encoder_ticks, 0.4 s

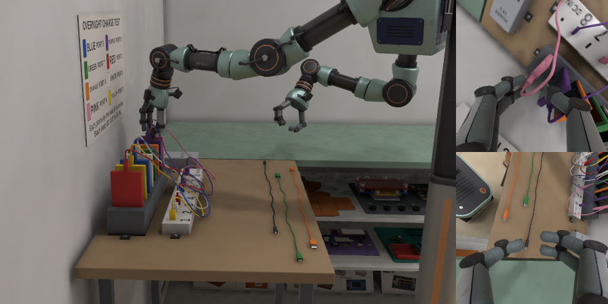R joints 0 6 104 43 -92 -43, 448 -123 998, 14 60 -79, 61 57 55, 22, tips 0 -20 130, 12 20 130, -12 19 130. L joints 50 6 42 10 -75 -31, 728 279 1041, 32 -8 -94, -85 42 -32, 20, tips 0 19 145, 12 -18 146, -12 -18 147. Torso joints 908. Base. Camera -189 1496 1398, 45 -85 -27, -88 -47 1
2045,2112,3230,2534,1003,1561,22,0,-20,130,12,20,130,-12,19,130,2622,2116,2530,2162,1199,1697,20,0,19,145,12,-18,146,-12,-18,147,908,0,0,2048

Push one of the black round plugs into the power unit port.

2044,2113,3230,2534,1003,1561,22,0,-21,130,12,19,130,-12,18,130,2605,2118,2573,2159,1168,1702,21,0,20,146,12,-18,146,-12,-18,147,909,0,0,2048
